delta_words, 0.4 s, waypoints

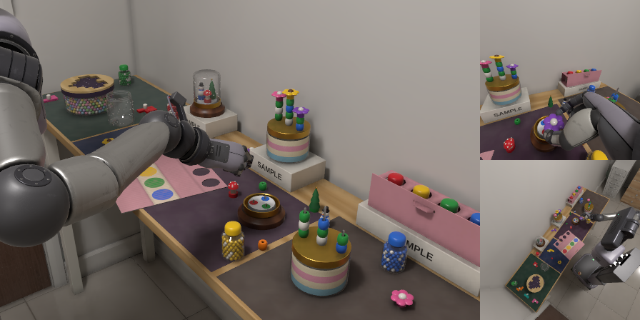R -9 465 857, 13 72 68, 98 0 -18, 19, tips 13 18 104, 13 61 105, 6 38 53, -8 36 47. Base. Camera 609, 0 47 88, 100 -1 0

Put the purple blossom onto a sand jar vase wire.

R right 0 tipaway 0 close 15t501516495i502483496m500499500r500500500 B502489465
